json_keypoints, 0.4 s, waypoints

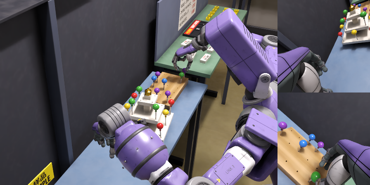R 514 -402 117, 0 -1 -100, 98 18 0, 28, tips 15 25 124, 23 68 125, 6 69 125, -10 40 66. L 489 360 216, 0 0 -100, -77 64 0, 42, tips 15 -18 124, 24 -75 126, 6 -75 126, -10 -41 66. Camera 50 1063 980, 36 -75 -55, -90 -44 2
{"right": {"points": [513.7, -401.6, 236.9, 489.8, -406.7, 117.0, 537.4, -397.9, 116.9], "thumb": [14.8, 24.9, 124.3], "index": [23.3, 68.0, 125.3], "middle": [6.5, 68.5, 125.4], "ring": [-10.0, 40.3, 66.4]}, "left": {"points": [489.4, 360.1, 335.7, 465.7, 379.9, 215.7, 512.9, 340.2, 215.7], "thumb": [14.9, -18.3, 124.4], "index": [23.7, -75.2, 125.6], "middle": [6.0, -74.9, 125.5], "ring": [-9.9, -40.6, 65.6]}}

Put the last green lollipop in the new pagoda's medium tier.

{"right": {"points": [511.6, -401.0, 211.7, 488.6, -405.7, 91.5, 536.1, -397.0, 91.8], "thumb": [14.9, 25.0, 124.3], "index": [23.3, 68.0, 125.4], "ring": [-10.0, 40.4, 66.7]}, "left": {"points": [489.5, 360.0, 335.6, 465.5, 379.9, 215.7, 513.2, 340.0, 215.6], "thumb": [14.8, -17.9, 124.5], "index": [23.8, -75.6, 125.5], "middle": [5.9, -74.9, 125.5], "ring": [-9.9, -41.0, 65.4]}}
